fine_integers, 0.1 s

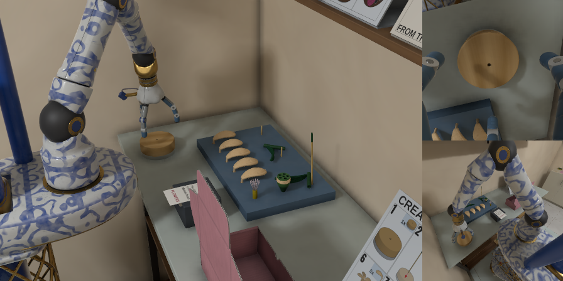R 365 337 117, 6 9 -99, 67 73 11, 133, tips 0 -75 146, 64 37 147, -64 37 147. Base. Camera 23 -1288 958, 27 83 -49, 94 -34 -4
36513,33740,11703,11216,28992,1656,13278,0,-7526,14641,6410,3741,14704,-6368,3706,14705,0,0,0

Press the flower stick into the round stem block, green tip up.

36510,33749,13676,11235,29026,1571,13299,0,-7437,14647,6402,3702,14625,-6427,3728,14697,11,-9,-1
